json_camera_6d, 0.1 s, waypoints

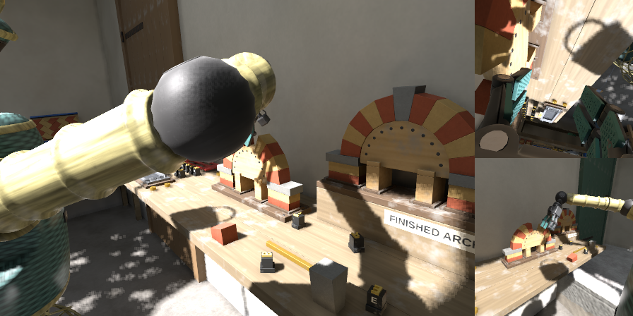R -9 -54 921, -25 73 63, -82 19 -54, 72. Camera 1246, -7 -97 -23
{"arm": {"position": [-0.009, -0.054, 0.921], "rotation": [0.521, 0.651, -0.552, -0.817, 0.194, -0.543], "gripper": 0.072}}

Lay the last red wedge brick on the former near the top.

{"arm": {"position": [-0.020, 0.003, 0.870], "rotation": [0.528, 0.647, -0.550, -0.812, 0.194, -0.551], "gripper": 0.072}}
